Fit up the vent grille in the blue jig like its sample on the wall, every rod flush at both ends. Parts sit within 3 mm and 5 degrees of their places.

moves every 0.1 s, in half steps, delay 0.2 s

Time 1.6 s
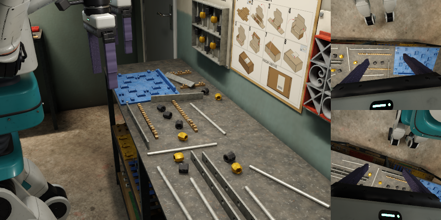C526 R458580459500600500455500589128e446504386 L461578534500600500455500589128e407528584

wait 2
R503500497500502500500
R509498495502504499500
R513496491503508497500e490504488
R519494489503510497500e487502485
R524494485503512497500e486504483
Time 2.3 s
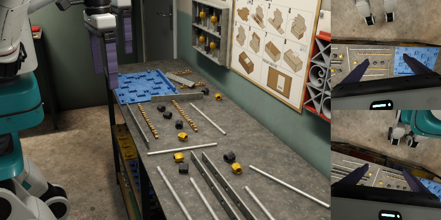C526 R459579458501600501458499591128e445504384 L461578534500600500455500589128e407528584

R528494481506514498500e483508477
R530492477507516496500e478512471
R535492473507520496500e478516471
R537494469507522496500e480520470
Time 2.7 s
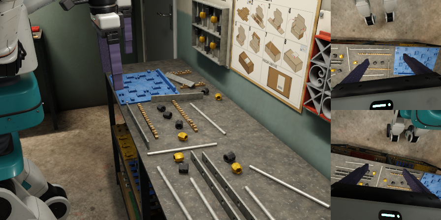C526 R465578454503600505468496595128e441506379 L461578534500600500455501589128e407528584

R537494466509522498500e478522468
R538496465510522499500e479526466
R539500462512524498500e477530467
R539504459513524500500e476534465
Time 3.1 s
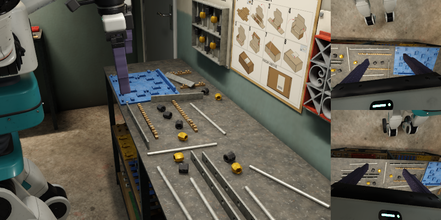C526 R473577447506599512484489598128e437512372 L461578534500600500455501589128e407528584

R536508459511524501500e480540467
R533514461513522502500e485544470
R533520464514520504500e487546472
R530526467512520505500e492548475
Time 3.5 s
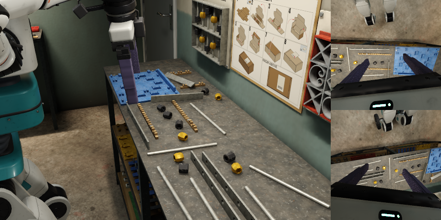C526 R481578438507597521502479598128e432521364 L461578534500600500455501589128e407528584

R528532471511518507500e499552480
R526536478512516508500e505556485
R522542486511514509500e507554486
R520546493509510508500e516556494
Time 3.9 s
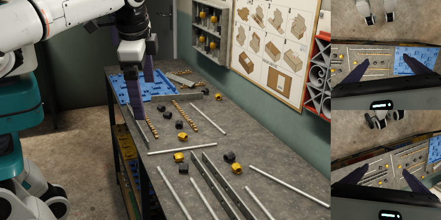C526 R488585432506595531516469594128e432533359 L461578534500600500455501589128e407528584

R520548502508508509500e523554499
R518548509505506509500e527550504
R516548515502502509500e532546507
R514548520502500509500e536540511
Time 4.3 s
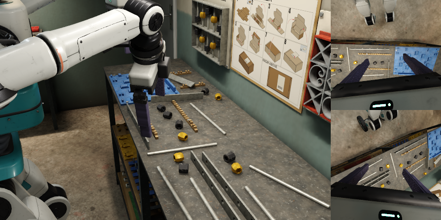C526 R492595433501593537525464590128e436544359 L461578534500600500455501589128e407528584

R514546522501498507500e536530514
R514544522497496505500e537528519
R515540524494496505500e539524522
R514536522493496504500e539512524 Le500496500
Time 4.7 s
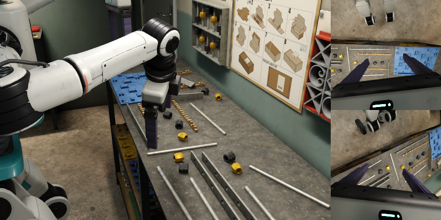C526 R495605437495593537525466591128e444552362 L461578534500600500455500589128e407528584

R514534520490494501500e536504524 Le499498498
R517528517489494499500e538500526
R518524511486494499500e536494527 Le499498498
R516522507485494497500e535490525
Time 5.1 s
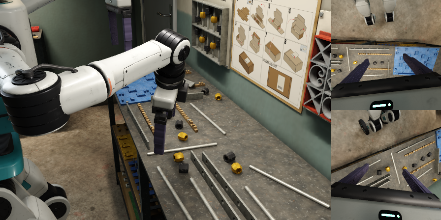C526 R499612442492595530522472594128e452554368 L461578534500600500455500589128e407528584

R521516503485494497500e529486525 Le503506500
R520514499485496497500e525482526
R522510495485496495500e521482522
R519506492485496495500e516480518
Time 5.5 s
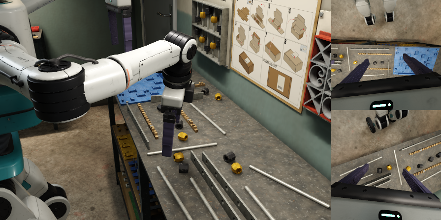C526 R503616443493598518518483597128e459551373 L461578534500600500455501589128e407528584

R519504489486498493500e514482517
R519500489488498495500e512484514
R517500489488498495500e509478513
R517500489490500495500e508480512
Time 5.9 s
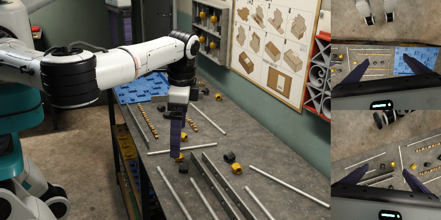C526 R507617440496600508515493599128e462547377 L461578534500600500455500589128e407528584

R513496491492500497500e505486509
R509498492495500497500
R506498495495500497500
R505498496
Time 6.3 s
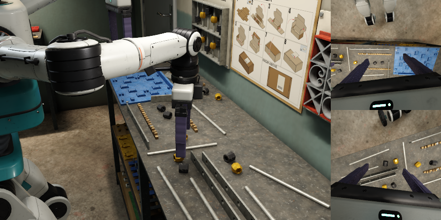C526 R510617438499600501514499599128e463544379 L461578534500600500455500589128e407529584

hold
hold
R498506501500500500460 L502502499500498500460
R498524501500500500460 L502512490498488501460
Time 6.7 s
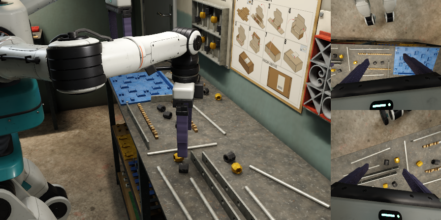C526 R511617438500600500514500599128e464544380 L461578534500600500455500589128e407529584

R500544500500500500460 L506524479494476502460
R500552500 L511536467490464503460
R500548500 L516544460488454505460
R500528500500500500460 L516550454487448506460
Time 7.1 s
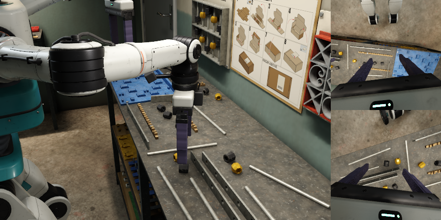C526 R511625438500600500515500599110e464546380 L462583530499600496440503580088e409531583

R500508500502500499460 L517554452485446505460
R500500500502500499472 L517554452485446505476
L518554453485446505500
L519556455487444506500e510522494
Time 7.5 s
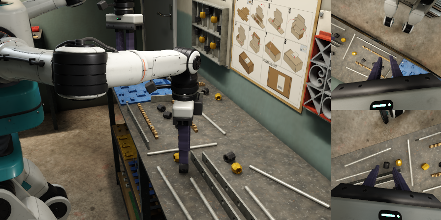C526 R511628438500600500514500599042e464547380 L466594520499599485414506550024e412538581

L519558455487444506500e509524495
L518558453485446505500
L518560453485446505500
L519556458487448503500
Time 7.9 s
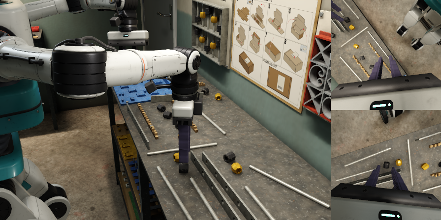C526 R511628438500600500515500599042e464546380 L470607510502597475401505510024e415544579

L519552460488452505500
L515540469490462503500
L510528478493472501500
L504514489497486500500
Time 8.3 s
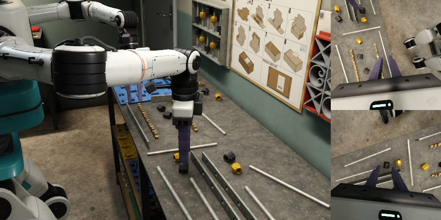C526 R511628438500600500515500599042e464546380 L474618501509594468403501475024e416550577

hold
hold
hold
L500524503
L501550502
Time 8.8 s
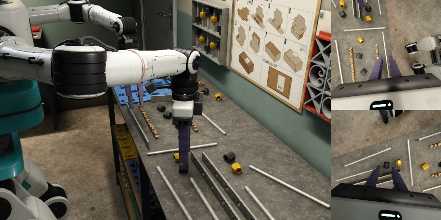C526 R511628438500600500515500599042e464546380 L474620500511594468405500469024e417551577

L502562496498500501500
L502562490
L504552489
L504538489
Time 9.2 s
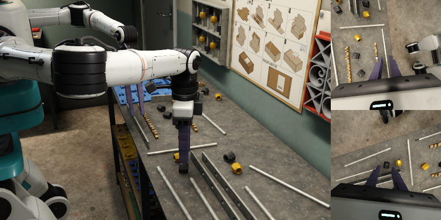C526 R511628438500600500515500599042e464546380 L474630499510594467405499469024e417558576

L502520493
hold
L500500500
L500500500500500500476
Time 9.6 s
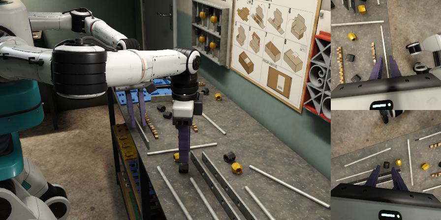C526 R511628438500600500515500599042e464546380 L475637497510594467405499469024e418560574

hold
hold
hold
hold
hold
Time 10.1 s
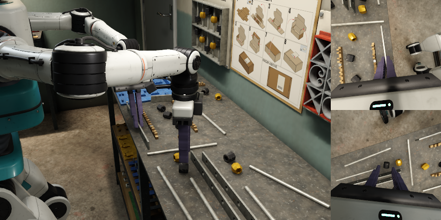C526 R511628438500600500515500599042e464546380 L475637497510594467405499469004e418561574

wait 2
R497516503498496501500
R495532504498494501500
R497540503500494500500
R498540501
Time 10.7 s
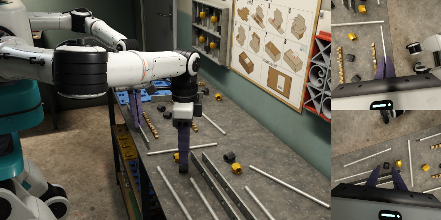C526 R510632438500600500512500599042e465547381 L475637497510594467405500469005e418560574

R501534502
R500526500
R499514498
R500504500
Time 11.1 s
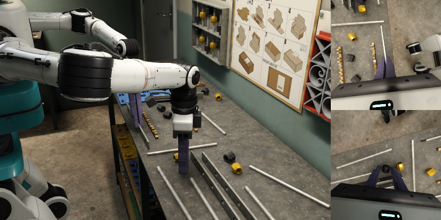C526 R510639439500600500511500599042e466549382 L475637497510594467405499469005e418560574

hold
R500500500500500500460
R500500500500500500460
R500500500500500500460
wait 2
R500500500500500500472
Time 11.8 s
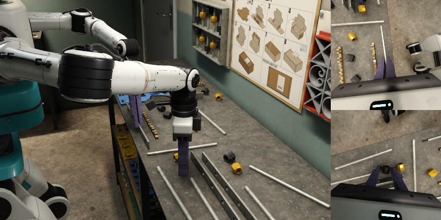C526 R510640439500600500511500599028e466549382 L475637497510594467405499469005e418560574

hold
hold
R500480500 L500476500
R500460500 L500448503
R500440500 L499420511502500499500
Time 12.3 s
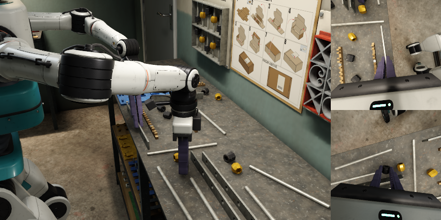C526 R510638439500600500511500599026e466549382 L475636497510594467405499469005e418560574

R498434501e493476495 L492410525
R498442501e496478498 L481432558
R500458500 L472464590
R500478500 L468484604
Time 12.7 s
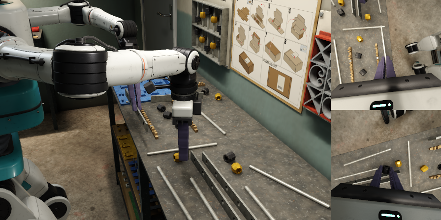C526 R510625439500600500511500599026e464545380 L473620504511594468405500469005e414551580

L468492604e436492567
Re500500500 L468494604501502502500e437496562
L466492605e435502556
L466494605e432500550
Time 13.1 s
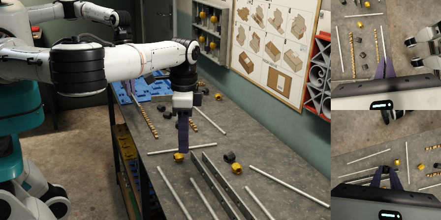C526 R510623439500600500511500599026e464545380 L466617527511594467405500469005e400551596

L466502605e428500545
L468498604e435504537
L468498604501502502500e435502532
L468504604e438500526
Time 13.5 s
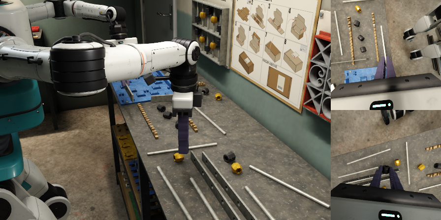C526 R510623439500600500511500599026e464545380 L459617550511594467405500470005e385551606

L469506605
L468504604500500500500
L468508604
L470520594
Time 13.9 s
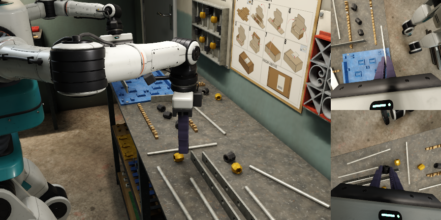C526 R510623439500600500511500599026e464545380 L451618573510594467404500471005e371552612

L477534578
L485544544
L495542515
L500526500
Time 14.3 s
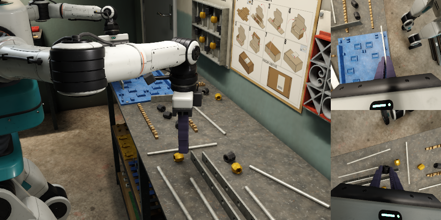C526 R510623439500600500511500599026e464545380 L446625589510594466404500471005e364556613

hold
hold
hold
L500496500500502500500
L500500500
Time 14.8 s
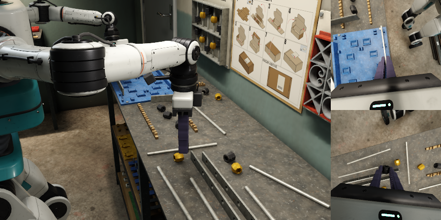C526 R510623439500600500511500599026e464545380 L446629589510594467404500471005e365557613

L501512502
L501524502503502500500
L500528500e502502499
L499524498e504502499
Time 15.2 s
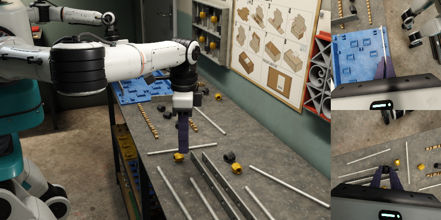C526 R510623439500600500511500599026e464545380 L446631589510594467404500472005e365558613

L500518500e504504499
Le502508499
hold
hold
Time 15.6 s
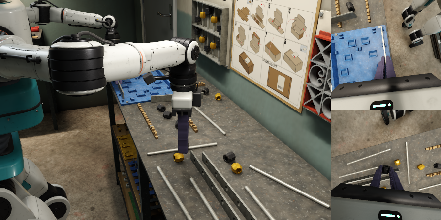C526 R510623438500600500511500599026e464544380 L446633589510594468404501472005e366558613

L498504501
L498490501
L500478500
L500468500
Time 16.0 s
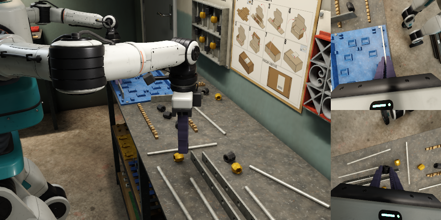C526 R510623439500600500511500599026e464544380 L446633589509594468404500472005e366558613

L500478500
hold
hold
hold
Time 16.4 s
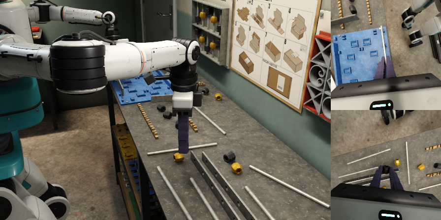C526 R510623439500600500511500599026e464544380 L446629589510594468404500472005e365557613

L499512498500498500504
L497526497
L497530500
L498524501500500500500
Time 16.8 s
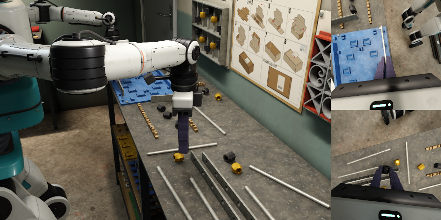C526 R510623439500600500511500599026e464544380 L446632589510594467404500471005e365558613

L500514500
L500504500500500500500
hold
hold
